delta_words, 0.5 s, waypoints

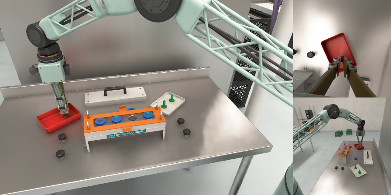R -364 600 775, 0 100 0, -22 0 98, 10. Base. Camera 1505, 1 57 82, 100 -1 0

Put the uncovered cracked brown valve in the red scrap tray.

R down 2 open 16 B500500500
